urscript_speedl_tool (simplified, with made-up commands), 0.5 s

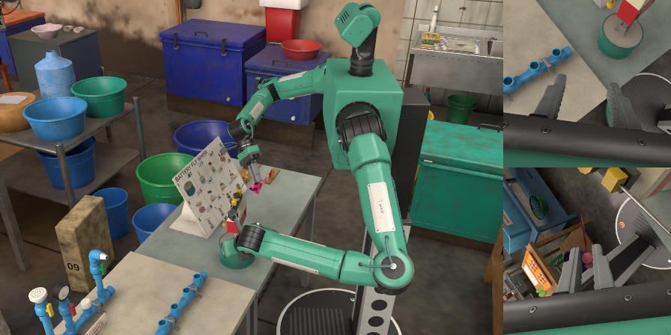R 25 942 1503, 33 73 -60, -37 68 63, 14. L -52 972 1140, -27 70 66, 93 1 38, 50. Base. Camera 1277, 0 51 86, 100 0 0

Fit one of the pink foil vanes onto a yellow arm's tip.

right: speedl(in_tool([0.204, -0.113, 0.091, -0.32, 0.51, -1.18]), a=5)
right: rq_move(230)
left: speedl(in_tool([-0.001, 0.000, 0.000, 0.00, 0.00, 0.00]), a=5)
left: rq_move(138)
set_base([0.000, 0.000, 0.000])
